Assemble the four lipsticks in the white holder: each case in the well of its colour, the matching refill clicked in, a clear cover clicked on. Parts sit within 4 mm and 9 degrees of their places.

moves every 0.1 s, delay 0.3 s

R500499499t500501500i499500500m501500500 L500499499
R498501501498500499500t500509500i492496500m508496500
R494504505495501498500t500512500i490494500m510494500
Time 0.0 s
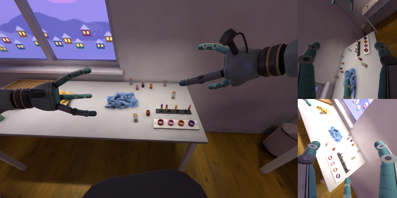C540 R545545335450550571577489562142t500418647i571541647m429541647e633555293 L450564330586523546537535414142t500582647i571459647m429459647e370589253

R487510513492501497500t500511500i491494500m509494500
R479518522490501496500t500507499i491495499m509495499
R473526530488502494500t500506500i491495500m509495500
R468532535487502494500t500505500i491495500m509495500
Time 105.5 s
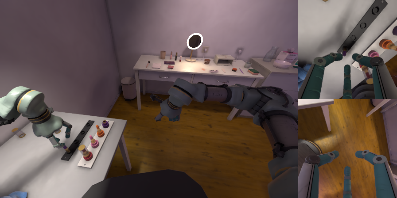C540 R524612348488592538583488555049t500467646i528516646m472517646e601564320 L404622318500600500551500586029t500523646i519489646m480489647e367570258

hold
hold
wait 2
L501502500
L501507499
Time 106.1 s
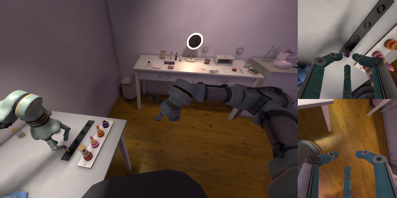C540 R524612348488592538583488555049t500467646i528516646m472517646e601565320 L402624316500600500551500586029t500523646i519489646m480489647e366571256

L501514499
L501518499
L501521499
L501521499
L501517499
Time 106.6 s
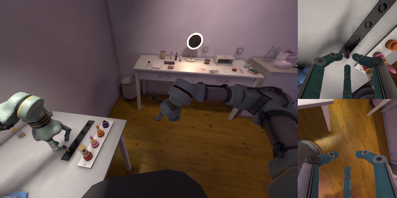C540 R524612348488592538583488555049t500467646i528516646m472517646e601564320 L402627316500600500551500586029t500523646i519489646m480489647e366572256

L501512499
L501506499
hold
hold
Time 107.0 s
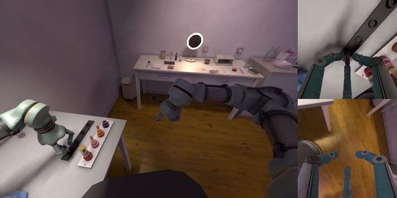C540 R524612348488592538583488555049t500467646i528516646m472517646e601564320 L402635316500600500551500586029t500523646i519489646m480489647e367576255

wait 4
Lt500493500i494504500m507504500
L500498499500499500500t500489500i491506500m510506500
Lt500491500i493504500m507504500
L501497499t500492497i490506495m511506494
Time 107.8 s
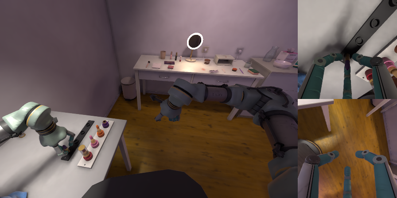C540 R524612348488592538583488555049t500467646i528516646m472517646e601564320 L402637316500600500551500586029t500522646i519489646m481489647e367577255

L501493499t500483490i478513485m523513484
L502485500t500475483i469518474m531518473
L506473505505500502500i469517474m531518474
L512463511511500505500t500475483i468518472m532518472
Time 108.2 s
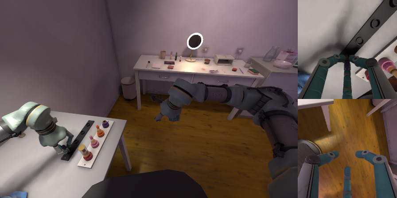C540 R524612348488592538583488555049t500467646i528516646m472517646e601564320 L402637316500600500550500586009t500513646i511494645m489494646e367577255

L522460521515500506500t500474482i467518471m532519471
L531464530517500506500
L537471538516500504500
L540478542513500502500
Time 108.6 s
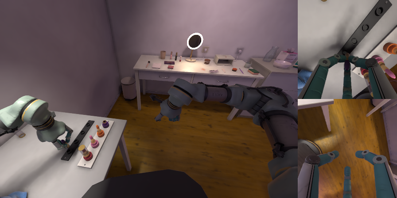C540 R524612348488592538583488555049t500467646i528516646m472517646e601564320 L405627319496600508550495586007t500511645i511494645m490494645e367574256

L540484545508501499500
L541489545504501497500
L541496545498501496500e537497548
L539503544493500496500
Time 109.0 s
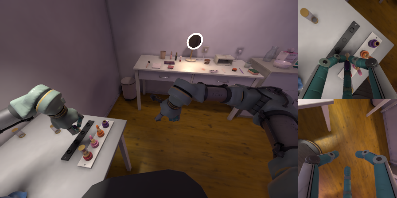C540 R524612348488592538583488555049t500467646i528516646m472517646e601564320 L418617334491596526551481584007t500511645i511494645m490494645e372572268

L533511538487500496500
L525517529484500497500
L514518517483500498500
L506514508485500498500
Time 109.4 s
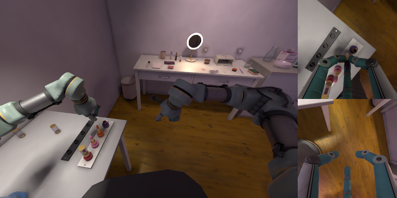C540 R524612348488592538583488555049t500467646i528516646m472517646e601565320 L432617352496597522551482585007t500511645i511494645m490494645e385571285

L501508501491500499500
L500502499496501499500
hold
L500498499500500500500i467519470
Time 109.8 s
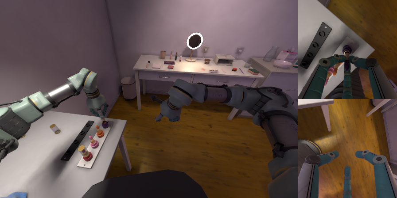C540 R524612347487592538583488555049t500467646i528516646m472517646e601565319 L437623357500600501550499586007t500511645i511494645m490494645e397570297

hold
L500499499
hold
hold
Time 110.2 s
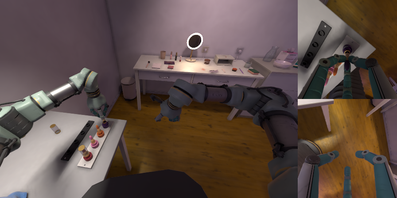C540 R524612348487592538583488555049t500467646i528516646m472517646e601565320 L437624357500600499551500586007t500511645i511494645m490494645e399570298

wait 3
L501500498501500501500
L501501497
L501503497501500501500
L500503498
L500504499
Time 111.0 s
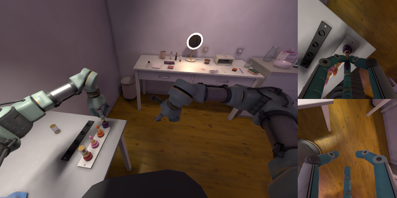C540 R524612348487592538583488555049t500467646i528516646m472517646e601565319 L437624357500600500551500586007t500511645i511494645m490494645e399570298

L500504499
L500504499
L500504499
L500504499
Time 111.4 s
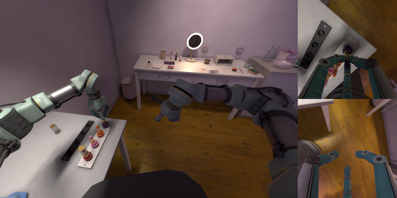C540 R524612348487592538583488555049t500467646i528516646m472517646e601565319 L437626357499600501551500586007t500511645i511494645m490494645e399571298

L500504499
L500504498
L500504498
hold
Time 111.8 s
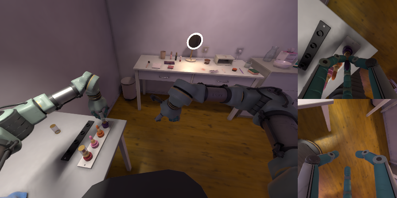C540 R524612348487592538583488555049t500467646i528516646m472517646e601565319 L437628357499600500551500586007t500511645i511494645m490494645e399573298

L500500499
hold
hold
L501503499
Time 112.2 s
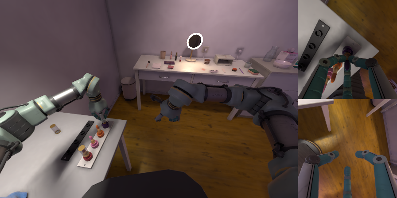C540 R524612348487592538583488555049t500467646i528516646m472517646e601565319 L437629357499600500551500586007t500511645i511494645m490494645e399574297

L500507499
L500511499
L500510499
L500509499i466519469m532519472
hold
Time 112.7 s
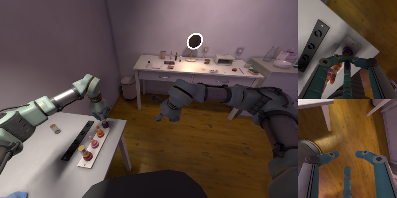C540 R524612348487592538583488555049t500467646i528516646m472517646e601565319 L437631357499600500551500586007t500511645i511494645m490494645e399575297

hold
L500503499t500480487i473515479m527516479
L500499498t500493496i490506494m510506494
L500499498t500501500i501500500m499500500
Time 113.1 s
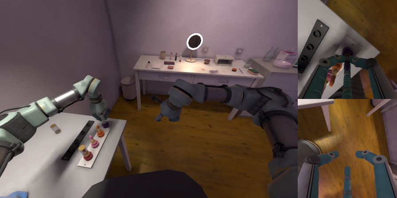C540 R524612348487591538583488555049t500467646i528516646m472517646e601565320 L437632358499600501551499586007t500511644i510494645m490494645e399575298

L500498498t500502500i501499500m499499500
L500493498t500503500i502499500m498499500
L500486498501500500500t500504500i503498500m497498500
L499475498507500500500t500514501i512493501m487493501
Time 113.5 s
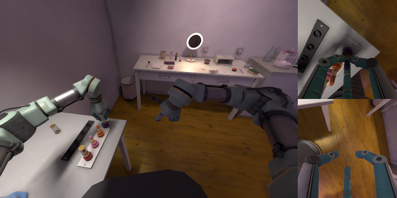C540 R524612348487592538583488555049t500467646i528516646m472517646e601565320 L437631357499600501551500586009t500512645i512494645m489493645e399575298

L497467497513500501500m487493501
L484465495518500502500t500510501e473495480
L469470493520500503500
L454481490519499504500i502499500
